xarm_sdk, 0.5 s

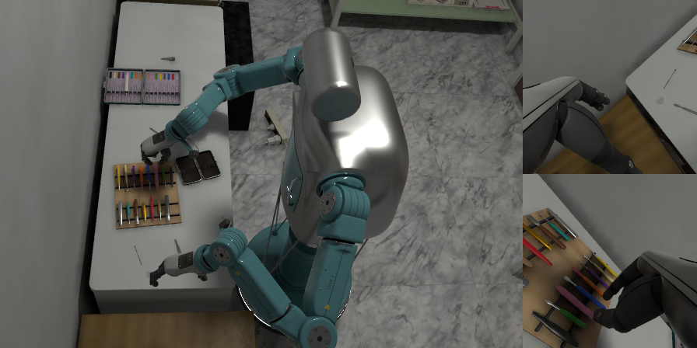R 536 -94 246, 0 -8 -100, 100 6 0, 8, tips 15 31 124, 15 63 125, 6 44 74. L 465 322 334, 0 0 -100, -100 0 0, 96, tips 15 12 123, 21 -106 124, 4 -106 125. Base. Camera 471 874 1598, -15 -56 -82, -99 9 13
right.set_servo_cartesian([536.0, -94.3, 245.7, -180.0, 4.3, 93.6])
right.set_gripper_position(68)
right.move_thumb(14.8, 30.5, 124.3)
right.move_index(15.4, 62.8, 125.4)
right.move_middle(6.4, 43.7, 74.3)
left.set_servo_cartesian([464.7, 321.8, 334.1, -179.9, 0.1, -90.0])
left.set_gripper_position(850)
left.move_thumb(15.1, 12.0, 123.1)
left.move_index(21.2, -105.7, 124.2)
left.move_middle(4.1, -106.2, 125.3)
base.move(0.0, 0.0, 0.0)

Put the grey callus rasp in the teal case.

right.set_servo_cartesian([504.0, 13.8, 246.7, -180.0, 0.3, 95.1])
right.set_gripper_position(71)
right.move_thumb(15.0, 30.6, 124.4)
right.move_index(15.3, 62.3, 125.4)
right.move_middle(6.3, 43.7, 73.7)
left.set_servo_cartesian([464.7, 321.9, 333.6, -179.9, 0.0, -90.0])
base.move(-0.1, -0.1, 0.0)
